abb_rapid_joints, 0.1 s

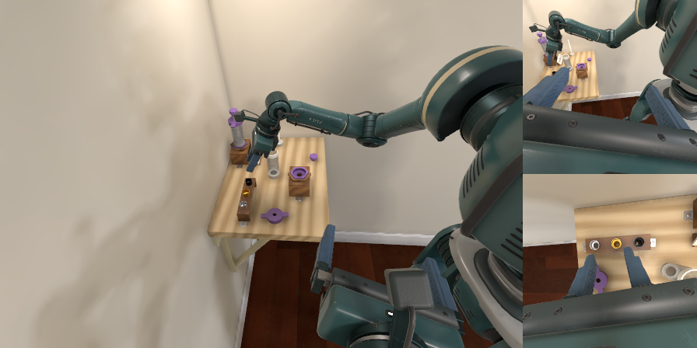R joints 14 43 6 102 -136 89 7, 496 -429 186, 46 2 -89, -3 -100 -4, 40. L joints 42 31 -17 120 118 -86 135, 321 56 436, -31 -90 -30, -90 38 -20, 110. Torso joints 486. Base. Camera 440 232 751, 3 -73 -68, -99 5 -10
T_ROB_R: MoveAbsJ [14.3,42.8,5.8,102.1,-135.9,89.4,6.7], vmax, fine, tool0;
T_ROB_R: g_MoveTo 39.6;
T_ROB_L: MoveAbsJ [41.9,30.5,-17.5,120.3,118.2,-86.1,135.0], vmax, fine, tool0;
T_ROB_L: g_MoveTo 110.0;
Set_torso [485.6];
Set_base [0.0,0.0,0.0];

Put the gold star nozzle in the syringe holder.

T_ROB_R: MoveAbsJ [16.3,39.4,0.0,95.1,-143.6,86.9,11.1], vmax, fine, tool0;
T_ROB_L: MoveAbsJ [41.9,30.5,-17.5,120.2,118.2,-86.1,135.0], vmax, fine, tool0;
Set_base [-0.2,-0.2,0.0];
